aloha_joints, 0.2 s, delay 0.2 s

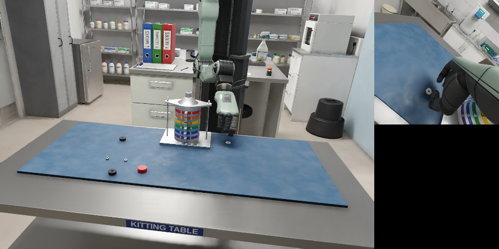R joints -47 -10 117 -6 -72 10, 375 312 52, -1 0 -100, 80 60 -1, 13, tips 22 34 129, 23 80 130, 8 52 89, -13 48 80. Torso joints 758. Base. Camera 1317 778 510, -75 -53 -38, -59 81 4
[-0.814, -0.167, 2.047, -0.101, -1.250, 0.168, 0.11, 0.022, 0.034, 0.129, 0.023, 0.080, 0.130, 0.008, 0.052, 0.089, -0.013, 0.048, 0.080, 0.758, 0.000, 0.000, 0.000]

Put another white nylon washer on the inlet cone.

[-0.812, -0.171, 2.041, -0.101, -1.235, 0.168, 0.12, 0.022, 0.033, 0.129, 0.023, 0.079, 0.131, 0.008, 0.052, 0.089, -0.013, 0.048, 0.079, 0.758, 0.000, 0.000, -0.001]
